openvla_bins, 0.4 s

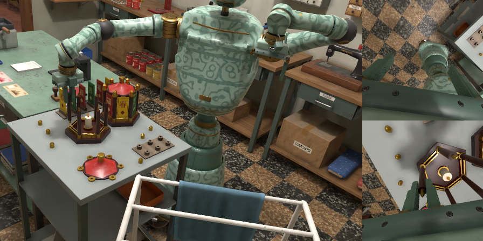R -460 -87 1408, -13 86 50, 73 -26 63, 14. L 315 -176 1285, -13 86 49, -95 -26 20, 110. Base. Camera 852, 13 -86 -50

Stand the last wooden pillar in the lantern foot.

127 132 130 128 128 128 1 128 128 128 128 128 128 255 128 128 128
